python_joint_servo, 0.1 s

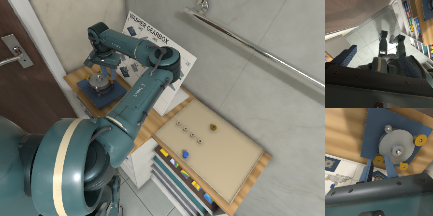R joints 96 34 -101 87 -85 82 69, 518 -161 102, 1 0 -100, 29 96 0, 30. L joints 167 54 -110 109 -33 115 -119, 241 243 453, 0 0 -100, 0 -100 0, 110. Torso joints 371. Base. Camera -56 -344 679, 57 -7 -82, -2 -100 8
right.servo_j([1.671, 0.587, -1.770, 1.518, -1.492, 1.427, 1.213])
right.gripper.move(0.030)
left.servo_j([2.907, 0.940, -1.925, 1.907, -0.574, 2.015, -2.078])
left.gripper.move(0.110)
torso.move(0.371)
base.move(0.000, 0.000, 0.000)

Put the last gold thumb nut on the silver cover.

right.servo_j([1.721, 0.636, -1.745, 1.573, -1.462, 1.480, 1.182])
right.gripper.move(0.037)
left.servo_j([2.907, 0.938, -1.924, 1.907, -0.572, 2.014, -2.076])
